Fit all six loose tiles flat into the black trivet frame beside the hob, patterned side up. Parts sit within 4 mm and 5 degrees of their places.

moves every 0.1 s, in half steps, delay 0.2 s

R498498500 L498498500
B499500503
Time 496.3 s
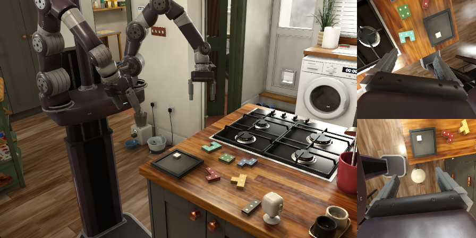C525 R447616527531594516575486435094e383515543 L522630586498594465403489477094e478525610

B497500512
B494500525
B492499537
R495498505 B489499548
B487499556
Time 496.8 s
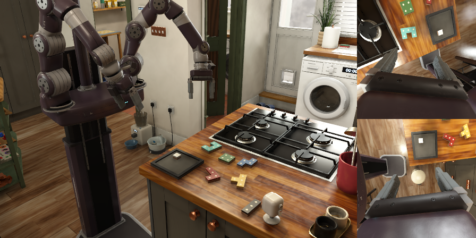C525 R449616530530594518578486439094e385515543 L521630593499594465405489471094e476525614

L496498501 B485499564
B483499570
B483499574
B483498575
B482498575
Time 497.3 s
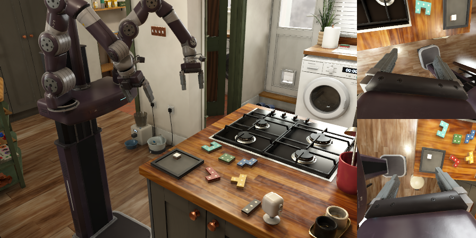C525 R456616551525594524590486460094e390515548 L512630629508593465414489450094e464525637

B483498572
B484499568
B486499561
B488499551
B490499542
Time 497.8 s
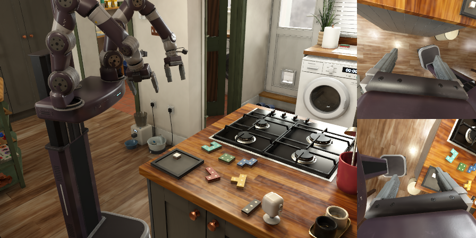C525 R458616576518594530598486486094e396515554 L490630666517593469431489428094e442525660

B493500531
B496500519
B498500508
B500498508
B500496519
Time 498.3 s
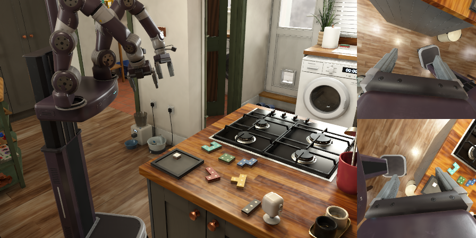C525 R457616587514594532599486498094e399515559 L477630680521593471441489420094e429525670

B500494533
B500492545
B501490556
B501488564
B500487569
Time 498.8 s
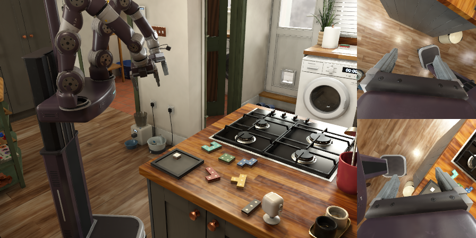C525 R459616593510594534599486509094e402515559 L468630688524594474450489414094e422525672

B500487573
B501487573
B501487573
B500488568
B500489561
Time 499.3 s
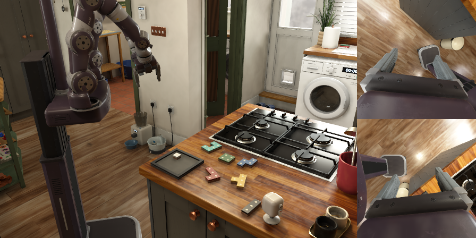C525 R458616609501594535592486536094e413515561 L441630703530593481475489404094e402525676

B500490551
B500492542
B500495530
B501497516
hold
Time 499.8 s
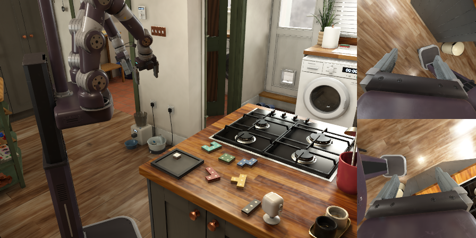C525 R455616620494594535583486553094e421515564 L419630709533593488495489401094e385525674

hold
hold
hold
hold
R499502496 L499500498
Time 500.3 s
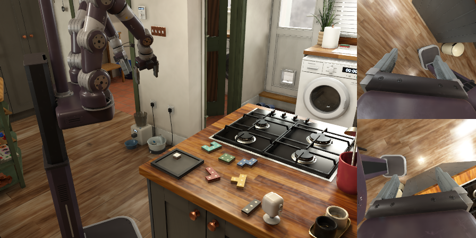C525 R455616622493594534582486555094e422515565 L418630710533594488497489401094e383525674

R499512498e500514500 L499512498e500514500
R500528498e498530500 L500528498e500530498
R500540498e500542500 L500540498e500542500
R500550498e505544505 L500548498e501546504
R499548498e505542505 L499546498e501544504
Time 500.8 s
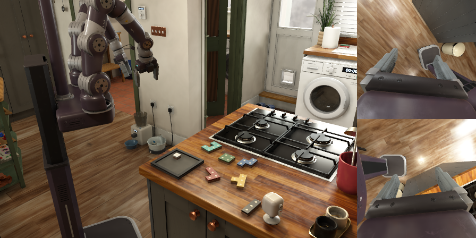C525 R455621622493594534582486555094e422518565 L418635710533594488497489401094e383529674

R499542498e500540500 L499540498e500540502
R499538496e499540498 L499538498e500540500
R499540496e500542500 L499540498e500542500
R499538498e500542500 L499538496e500540498
R499536498e499540498 L500536498e500538498
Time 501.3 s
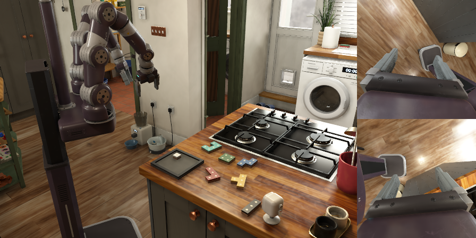C525 R455634621493594534582486555094e423530566 L418648710533593488497489401094e384541675

R499528498e495538495 L500528498e498536493
R500516498e495526495 L499514498e498524491
hold
R499498496
hold
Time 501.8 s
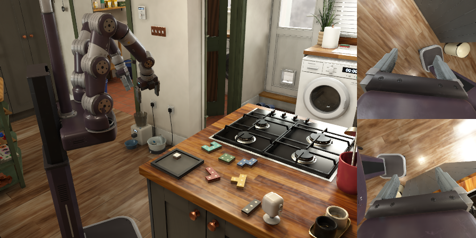C525 R455641622493594534582486555094e422540565 L418655710533594488497489401094e383550674

hold
R508504492501500496494
R519506482502500492489
R534510469504500484500
R547516460504500476494
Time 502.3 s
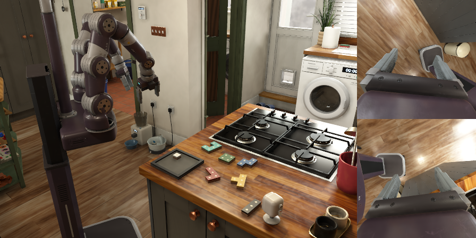C525 R456642620495594535582484555083e422540565 L418655710533594488497489401094e383550674

R559520453501500471500
R566524448498502467494
R567524446496504464500
R567522444492504463500
R567522444488506464500
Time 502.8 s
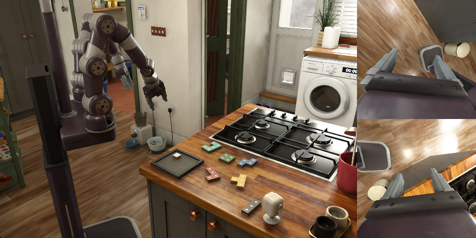C525 R471647609518592536576464554071e423541562 L418655710533593488497489401094e383550674

R565524444484508465500
R565524444481508467500
R568524442478510470500
R569524443476512473500
R572524441473510475500
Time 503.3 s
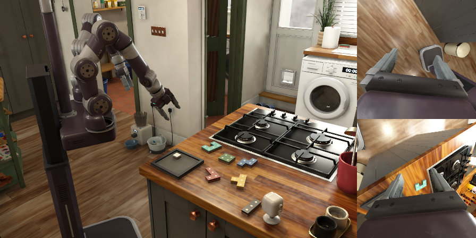C525 R488653594547586522565450557071e425547561 L418655710533593488497489401094e383550674

R576526440470510478500
R577526436469510484500
R580526435467510490500
R582526433466510494500
R582528433467508500500
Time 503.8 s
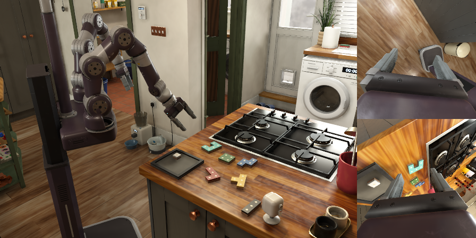C525 R508661577561579495562456564071e439554566 L418655710533593488497489401094e383550674

R582526435468504505500
R579526437469502509500
R577524438472500512500
R569522445476500513500
R559520451481498512500
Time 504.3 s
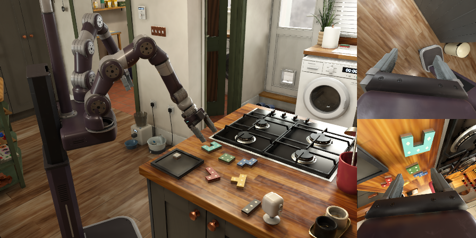C525 R530669559556577469567480571071e461563568 L418655710533594488497489401094e383550674

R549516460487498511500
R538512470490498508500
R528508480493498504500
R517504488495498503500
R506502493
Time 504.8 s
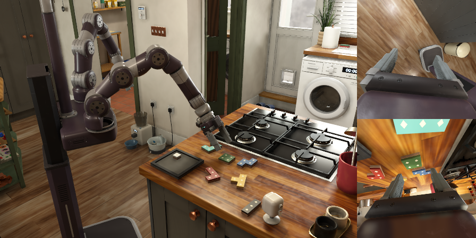C525 R544674548547578458567498574071e473573564 L418655710533594488497489401094e383550674

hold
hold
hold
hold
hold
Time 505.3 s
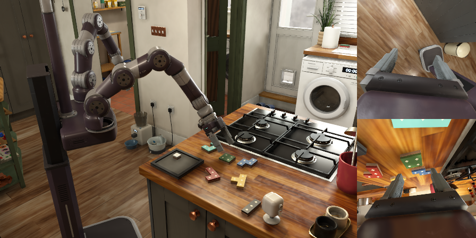C525 R545675547547578458567500574071e475575564 L418655710533594488497489401094e383550674

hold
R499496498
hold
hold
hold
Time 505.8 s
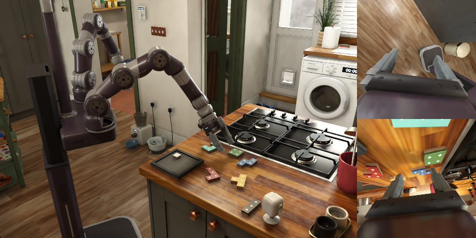C525 R545674547547578458567500574071e475575564 L418655710533594488497489401094e383550674

R500498500500496498500
R500496500501492496500
R502494500499486494500
R503494503498480491500
R503496505499474487500
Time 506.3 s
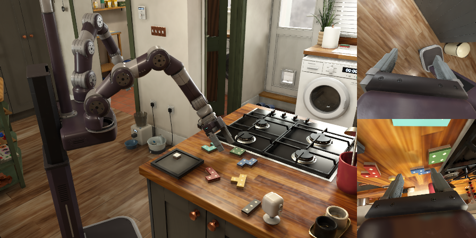C525 R546674547550577460564499577071e474575563 L418655710533594488497489401094e383550674

R505496505497470487500
R507498504495468486500
R507498506495468486500
R507498506495466488500
R509496506495466488500
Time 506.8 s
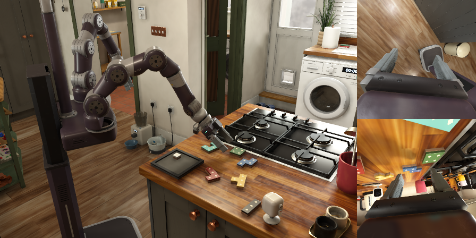C525 R548674549568569474540495591071e472574560 L418655710533594488497489401094e383550674

R509496506494466490500
R509498506494466492500
R509498506491466494500
R509498506491464496500
R509498506492464498500
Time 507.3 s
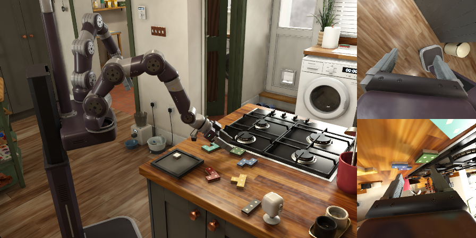C525 R551673551579561494509498600071e471577554 L418655710533594488497489401094e383550674

R509498506492464500500
R508498508491464502500
R508500508493466504500
R509498506492466506500
R509498506492466508500
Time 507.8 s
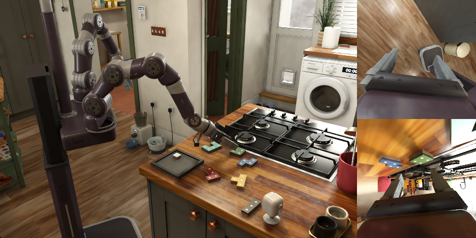C525 R554673554577562516475505597071e472578547 L418655710533594488497489401094e383550674

R507498506493466511500
R509498506495466511500
R509498506495468511500
R508500508495468511500
R507500506495470511500
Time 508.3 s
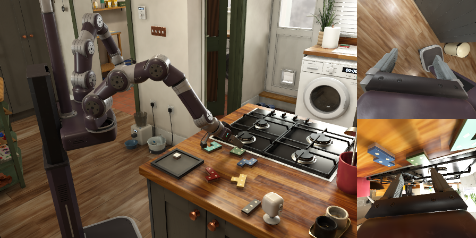C525 R557674556562570535445506584071e476579542 L418655710533594488497489401094e383550674

R503500505497474512500
R503500505500480510500
R501502502498484508500
R500502502499488506500
R500500502500494502500
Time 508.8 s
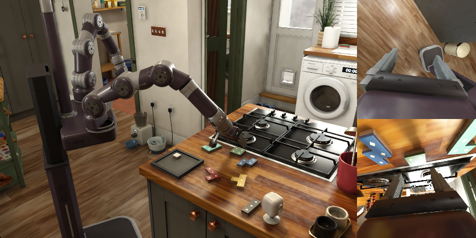C525 R558674557544577547427501568071e480584539 L418655710533594488497489401094e383550674

hold
hold
R498498500500500500500
hold
hold
R501508506500498500500
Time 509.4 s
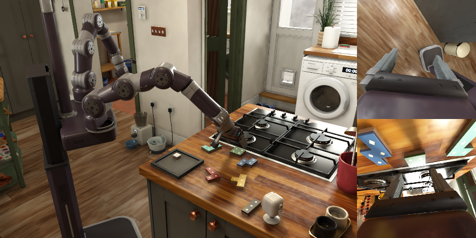C525 R559675557541578548424500565071e481586539 L418655710533594488497489401094e383550674

R503516513
R504522515500498500500
R505520514500498498500
R501522506
R498522501
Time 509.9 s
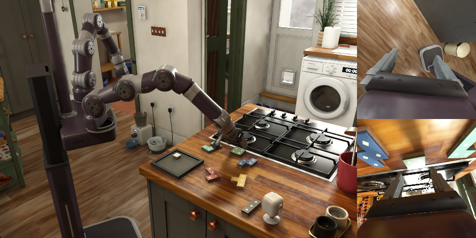C525 R560678560540578549423500564071e483589540 L418655710533594488497489401094e383550674

R498522500
R498520500
R498512500
R498506500
R498502500
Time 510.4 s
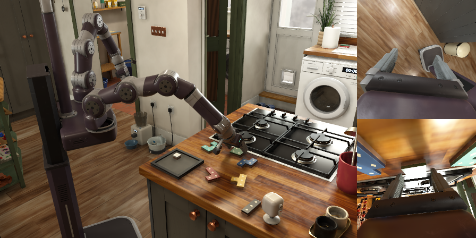C525 R560685561540578549422500563071e484594540 L418655710533594488497489401094e383550674

hold
hold
R498498500500500500460
R498498500500500500460
R498498500500500500460
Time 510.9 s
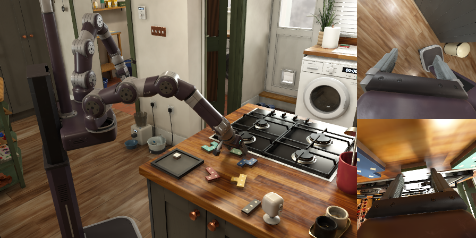C525 R560686561540578549423500563071e485595540 L418655710533594488497489401094e383550674

R498498500500500500490
R498498500500500500490
R498498500500500500490
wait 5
R498488500
R496476499
R486460497
R473452491
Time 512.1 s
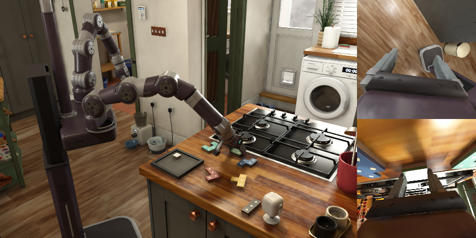C525 R560685561540578549423500563054e485595540 L418655710533594488497489401094e383550674

R447458481500502500500
R423470471
R409480468500502502500
R403488466500502502500
R403494466501502502500
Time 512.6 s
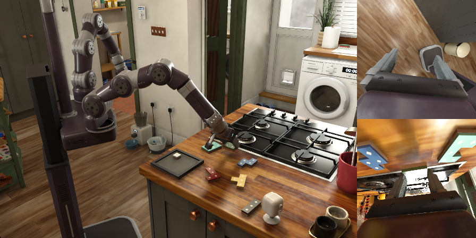C525 R550675557541577548423501564054e478580538 L418655710533594488497489401094e383550674

R403498466501502502500
R405500469500502502500
R409502470500502502500
R418504472500502502500
R430504477500502502500
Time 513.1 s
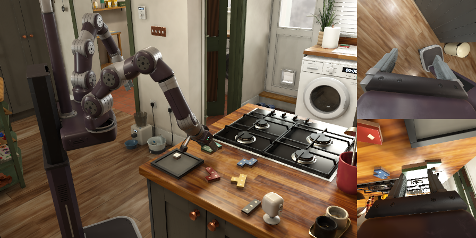C525 R524673548543577547426500567054e466568532 L418655710533594488497489401094e383550674

R443506480500502502500
R454508485
R470508489
R481506493
hold
